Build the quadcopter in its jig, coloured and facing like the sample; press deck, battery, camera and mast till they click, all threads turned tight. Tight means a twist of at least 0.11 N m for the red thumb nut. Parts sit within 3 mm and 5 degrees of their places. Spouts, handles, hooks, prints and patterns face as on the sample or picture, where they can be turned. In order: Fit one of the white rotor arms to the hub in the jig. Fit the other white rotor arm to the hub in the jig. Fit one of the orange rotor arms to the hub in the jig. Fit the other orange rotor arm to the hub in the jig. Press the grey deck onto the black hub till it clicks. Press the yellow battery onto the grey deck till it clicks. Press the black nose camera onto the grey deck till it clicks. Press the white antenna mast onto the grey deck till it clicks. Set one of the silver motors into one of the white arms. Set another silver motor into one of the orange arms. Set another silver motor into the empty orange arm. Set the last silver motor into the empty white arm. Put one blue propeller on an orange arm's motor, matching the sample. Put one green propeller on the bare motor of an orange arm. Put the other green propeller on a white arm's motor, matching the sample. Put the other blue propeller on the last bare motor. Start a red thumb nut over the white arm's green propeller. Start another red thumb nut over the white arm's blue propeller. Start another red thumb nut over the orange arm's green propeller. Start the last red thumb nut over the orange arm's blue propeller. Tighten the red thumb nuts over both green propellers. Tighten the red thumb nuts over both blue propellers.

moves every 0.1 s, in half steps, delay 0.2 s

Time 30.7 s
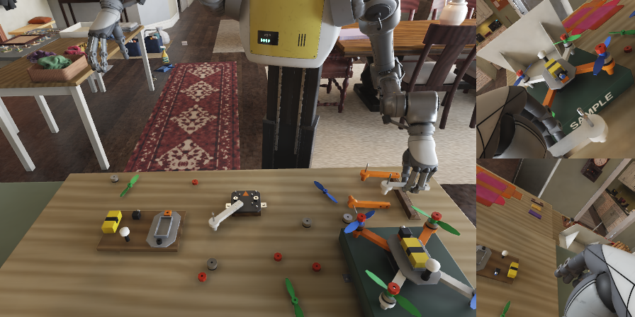C537 R398577475500600500464500407104t509490633i525612635m507613635r489613631e430470560 L618650409500600500509500600015t516465634i525435635m506434635r489455561e636608519

L498468497500506500500t501480493e644402462
L484472499500518500500t501480493e688350427
L473478500501530502500t500480493e674334397
L467480501502536503500t500480493e631344381
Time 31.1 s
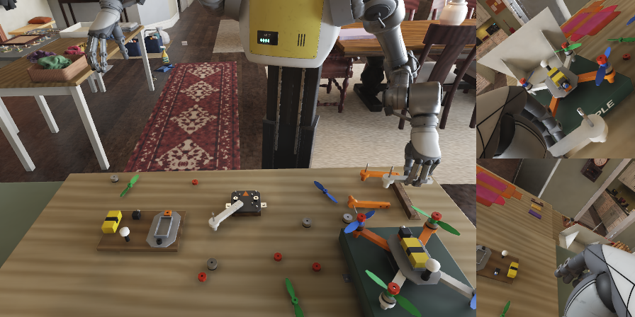C537 R398577475500600500464500407104t509490633i525612635m507613635r489613631e430470560 L617643408501600500514500599015t516465634i525435635m506434635r489453560e662590510

L461480500501540502500t500480493e594362376
L448488500500554503500t500480493e562384369
L433500498500570503500t500480493e538412359
L426508498501578502500t500480493e516436349
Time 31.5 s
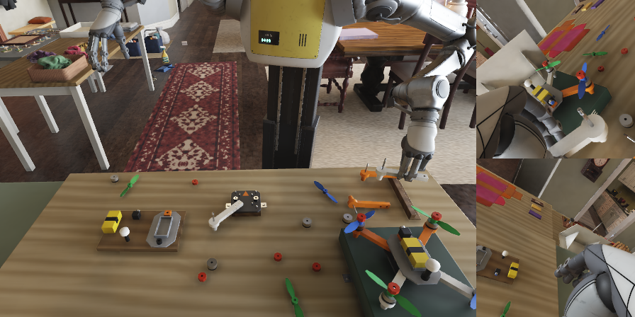C537 R399576475500600500464500407104t509490633i525612635m507613635r489613631e430470560 L609639408501600500541500591015t516465634i525435635m506435635r489453560e683561484

L423512498501582502500t500480493
L427512497502580503500t500480493
L431510495502578503500t500480493e472478363
L431510495500578503500t500480493e463502382
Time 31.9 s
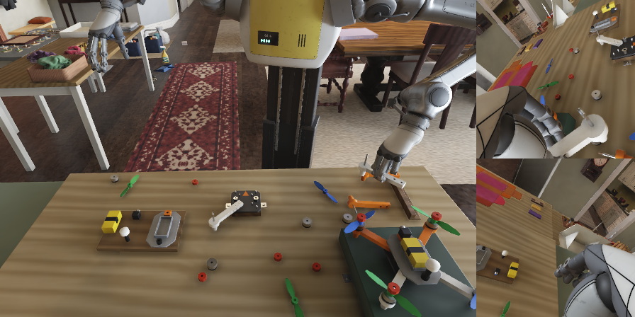C537 R399576475500600500464500407104t509490633i525612635m507613635r489613631e430470560 L593641408501600500584500554015t516465634i525435635m506435635r489453560e684550451

L426510498500580503500t500480493e456522389
L424510500501580502500t499480493e445532387
L421510502501582502500t499480493e433538383
L421508499501582502500t499480493e425544389
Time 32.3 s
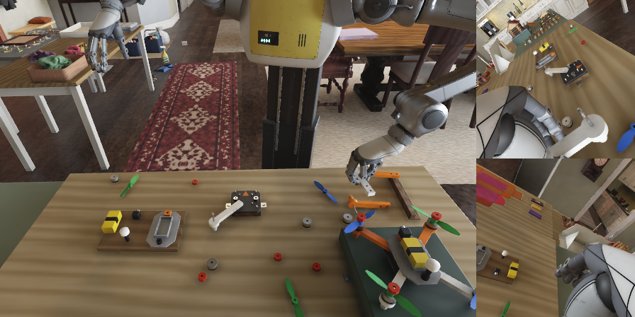C537 R399577475500600500464500407104t509490633i525612635m507613635r489613631e430470560 L578644407500600500600500500015t516465634i525435635m506435635r489453560e675554427

L421508499501582502500t499480493e412552396
L421510499501582502500t499480493
L420510500501582502500t499480493
L420510500501582502500t499480493
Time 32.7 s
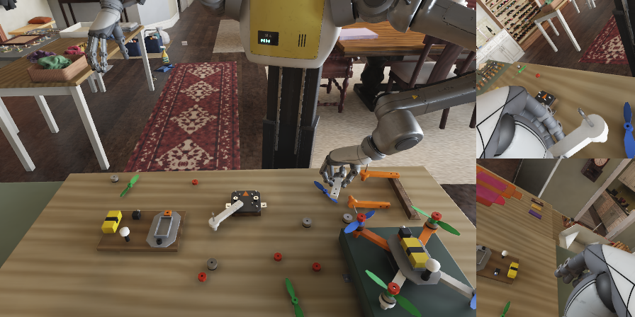C537 R399577475500600501464501407104t509490633i525612635m507613635r489613631e430470560 L562647407500600500583500444015t516465634i525435635m506435635r489453560e657565405

L421510499500580500500t499480493
L421510499500580500500t499480493
L421510499500582500500t499480493
L422510501500582500500t499480493
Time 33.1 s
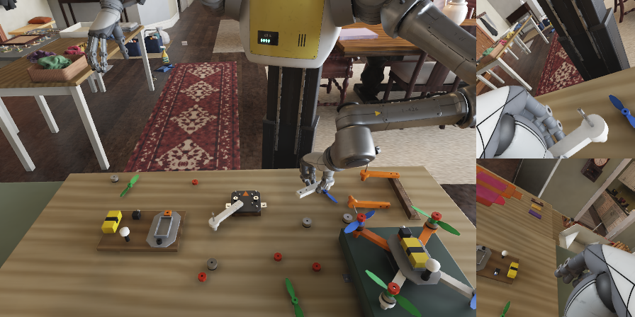C537 R398577475500600500464500407104t509490633i525612635m507613635r489613631e430470560 L546650407500600501536501407015t516465634i525435635m506435635r489453560e630574389

L422510501498580501500t498480493
L422512501498580501500t498480493
L423518502498580501500t498480493e343496481
L431536502498574501500t498480493e353498496
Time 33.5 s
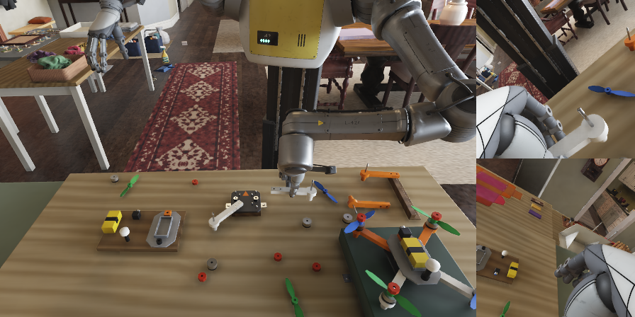C537 R398577475500600500464501407104t509490633i525612635m507613635r489613631e431470560 L529653406499600501477501403015t516465634i525435635m506435635r489453560e598578381

L440558501498564501500t498480493e374516515
L461566500498540501500t498480493
L486562500498516501500t498480493
L503540500t498480493
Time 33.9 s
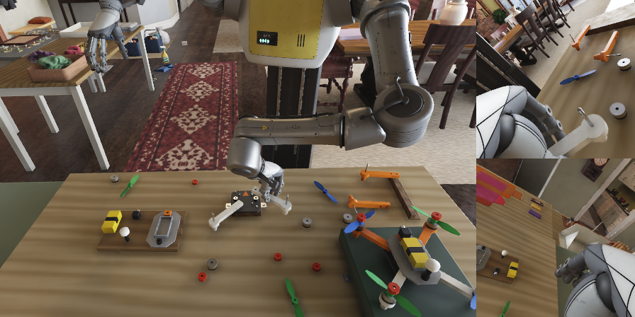C537 R398577475500600500464500407104t509490633i525612635m507613635r489613631e431470560 L515663406500600502432501427015t516465634i525435635m506435635r489453560e573581382

L506516501498500501500t498480493
Lt498480493
Lt498480493
Lt497480493
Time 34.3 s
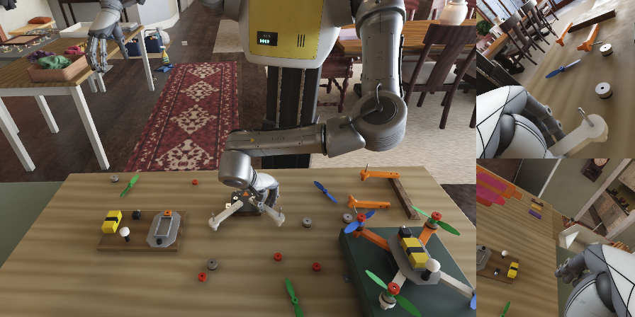C537 R399576475500600500464500407104t509490633i525612635m507613635r489613631e431470560 L514670406500600501429501429015t516465634i525435635m506435635r489453560e571584384

Lt497480493
L504498502t497480493
L504496502t497480493
Lt497480493
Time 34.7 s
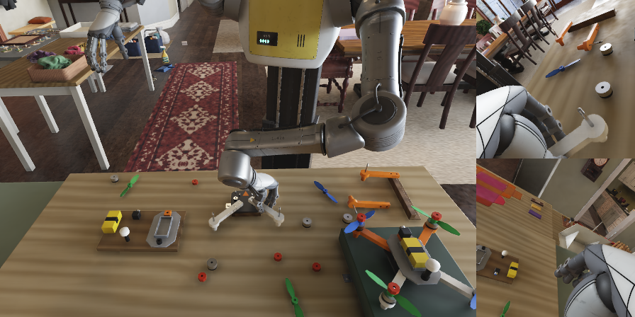C537 R398577475500600500464500407104t509490633i525612635m507613635r489613631e431470560 L514670406500600501430500429015t516465634i525435635m506435635r489453560e571584384

Lt497480493
Lt497480493
Lt497480493
L502502503t497480493
L502508503499502498500t497480493
L501514502500504497500t497480493
